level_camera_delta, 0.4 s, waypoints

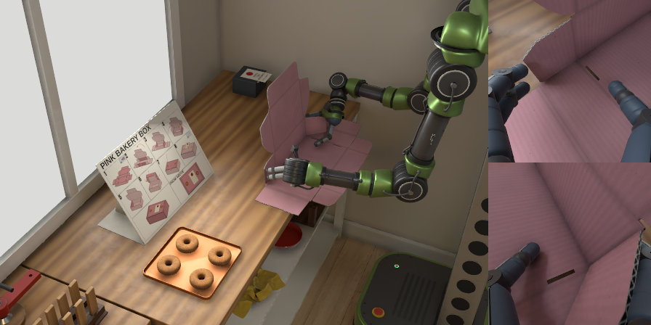R 254 1386 1977, -73 53 -42, -61 -26 75, 73, tips 0 -45 145, 12 45 147, -12 46 147. L 142 1350 1704, -37 61 70, 92 14 37, 95, tips 0 56 145, 12 -56 147, -12 -56 147. Base. Camera 1414, 0 61 79, 100 0 0

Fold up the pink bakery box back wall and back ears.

R500514500505501500507t500492501i500498500m500500500 L454510506499503503485t500492500i500508500m500508500 B500500500
